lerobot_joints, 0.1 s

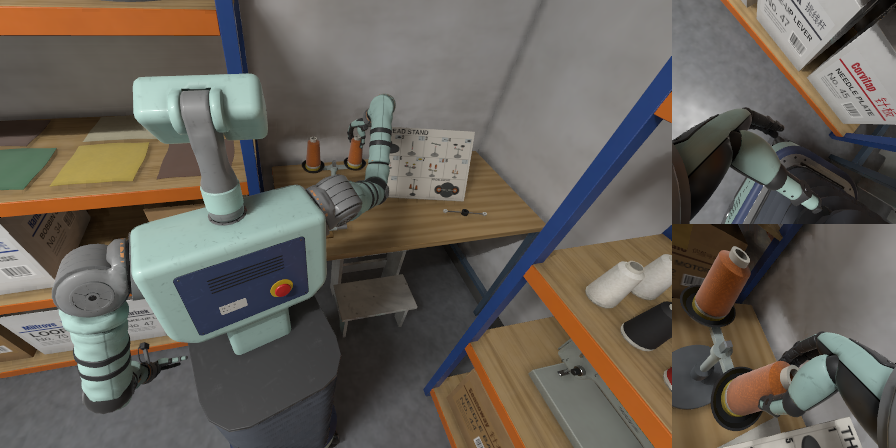R joints 34 49 37 82 93 -129 15, 477 -559 1034, 0 -3 -100, 98 20 0, 39, tips 13 11 104, 18 63 105, 4 63 105. L joints -10 18 -6 53 94 -47 30, 195 261 505, 6 -90 -43, -42 -42 81, 81, tips 13 10 103, 18 -89 104, 3 -89 105. Torso joints 264. Base. Camera -426 37 1657, 61 -36 -70, -46 -89 6
{"right_j1.pos": 33.8, "right_j2.pos": 49.0, "right_j3.pos": 36.5, "right_j4.pos": 82.5, "right_j5.pos": 93.5, "right_j6.pos": -128.7, "right_j7.pos": 15.2, "right_grip.pos": 49, "right_thumb_x.pos": 13.1, "right_thumb_y.pos": 11.3, "right_thumb_z.pos": 104.4, "right_index_x.pos": 17.8, "right_index_y.pos": 63.5, "right_index_z.pos": 105.3, "right_middle_x.pos": 3.5, "right_middle_y.pos": 63.3, "right_middle_z.pos": 105.2, "left_j1.pos": -10.0, "left_j2.pos": 17.9, "left_j3.pos": -5.5, "left_j4.pos": 52.6, "left_j5.pos": 94.2, "left_j6.pos": -46.6, "left_j7.pos": 30.4, "left_grip.pos": 100, "left_thumb_x.pos": 12.8, "left_thumb_y.pos": 10.3, "left_thumb_z.pos": 103.3, "left_index_x.pos": 17.8, "left_index_y.pos": -89.0, "left_index_z.pos": 104.3, "left_middle_x.pos": 3.4, "left_middle_y.pos": -89.5, "left_middle_z.pos": 105.3, "t1.pos": 263.7, "forward.pos": 0.0, "left.pos": 0.0, "turn_left.pos": 0.0}

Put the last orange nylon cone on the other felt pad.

{"right_j1.pos": 34.0, "right_j2.pos": 49.2, "right_j3.pos": 36.4, "right_j4.pos": 82.4, "right_j5.pos": 93.6, "right_j6.pos": -128.8, "right_j7.pos": 15.4, "right_grip.pos": 52, "right_thumb_x.pos": 13.1, "right_thumb_y.pos": 10.0, "right_thumb_z.pos": 104.4, "right_index_x.pos": 17.9, "right_index_y.pos": 64.7, "right_index_z.pos": 105.4, "right_middle_x.pos": 3.5, "right_middle_y.pos": 64.4, "right_middle_z.pos": 105.3, "left_j1.pos": -10.1, "left_j2.pos": 17.9, "left_j3.pos": -5.5, "left_j4.pos": 52.7, "left_j5.pos": 94.1, "left_j6.pos": -46.6, "left_j7.pos": 30.4, "left_grip.pos": 100, "left_thumb_x.pos": 12.8, "left_thumb_y.pos": 10.3, "left_thumb_z.pos": 103.3, "left_index_x.pos": 17.8, "left_index_y.pos": -89.0, "left_index_z.pos": 104.3, "left_middle_x.pos": 3.4, "left_middle_y.pos": -89.5, "left_middle_z.pos": 105.3, "t1.pos": 263.6, "forward.pos": 0.0, "left.pos": -0.1, "turn_left.pos": 0.0}
